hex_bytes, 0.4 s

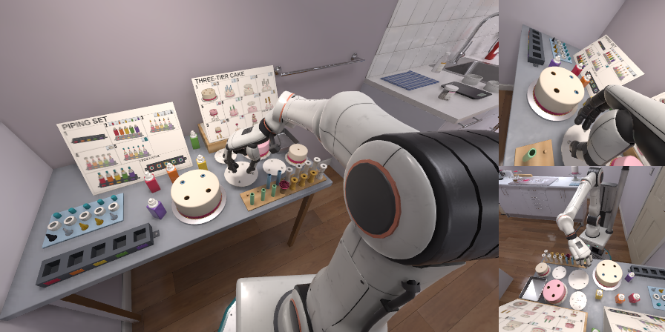R -28 523 497, -2 100 1, -96 -2 27, 33, tips 21 39 177, 33 94 178, 9 94 178, -14 57 94, -30 55 85. Base. Camera 1460, 0 72 70, 100 0 0

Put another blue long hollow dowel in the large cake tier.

6B63FC818800800800C1F800800800800800800800800800800800800800800800800800800
